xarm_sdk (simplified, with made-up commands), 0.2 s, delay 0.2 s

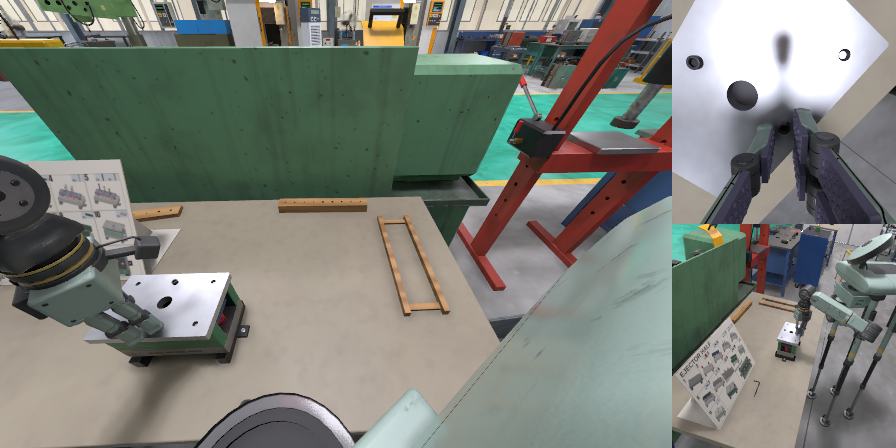R 526 115 154, 0 0 -100, -100 -9 0, 15. Base. Camera 224 -48 504, 61 -42 -67, -57 -82 0
arm.set_servo_cartesian([525.7, 115.0, 154.2, 179.7, -0.1, -84.6])
arm.set_gripper_position(104)
base.move(0.0, 0.0, 0.0)

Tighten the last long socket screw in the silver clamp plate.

arm.set_servo_cartesian([513.6, 111.7, 192.1, 179.7, -0.1, -84.5])
arm.set_gripper_position(352)
base.move(0.0, -0.1, 0.0)
